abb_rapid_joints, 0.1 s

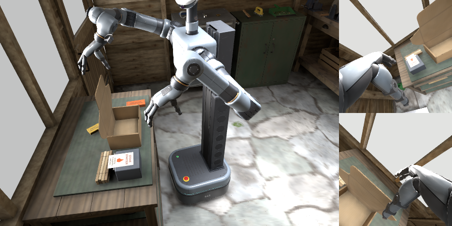R joints 108 34 -66 74 -105 90 -118, 571 94 393, 0 0 -100, 100 0 0, 96, tips 17 -13 122, 29 106 124, 6 107 125, -18 107 121. L joints -29 64 71 131 91 -98 11, 334 496 349, 0 0 -100, -100 0 0, 96, tips 17 13 122, 29 -106 123, 6 -107 125, -18 -107 121. Torso joints 714. Base. Camera 452 1160 893, -16 -77 -62, -96 26 -7
T_ROB_R: MoveAbsJ [108.0,33.8,-66.2,73.6,-105.3,89.9,-118.0], vmax, fine, tool0;
T_ROB_R: g_MoveTo 96.0;
T_ROB_R: Set_thumb [16.8,-12.7,121.9];
T_ROB_R: Set_index [29.1,105.9,123.5];
T_ROB_R: Set_middle [5.6,107.0,124.6];
T_ROB_R: Set_ring [-18.0,106.8,121.1];
T_ROB_L: MoveAbsJ [-29.3,63.6,71.1,130.7,90.7,-98.3,11.3], vmax, fine, tool0;
T_ROB_L: g_MoveTo 96.0;
T_ROB_L: Set_thumb [16.9,12.7,121.9];
T_ROB_L: Set_index [29.1,-106.0,123.5];
T_ROB_L: Set_middle [5.6,-107.0,124.6];
T_ROB_L: Set_ring [-18.0,-107.0,121.0];
Set_torso [714.5];
Set_base [0.0,0.0,0.0];

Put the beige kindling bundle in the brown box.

T_ROB_R: MoveAbsJ [108.1,33.7,-66.2,73.5,-105.3,89.9,-118.0], vmax, fine, tool0;
T_ROB_L: MoveAbsJ [-29.3,63.6,71.1,130.7,90.7,-98.3,11.2], vmax, fine, tool0;
T_ROB_L: Set_middle [5.6,-101.9,124.6];
T_ROB_L: Set_ring [-18.0,-106.0,121.0];
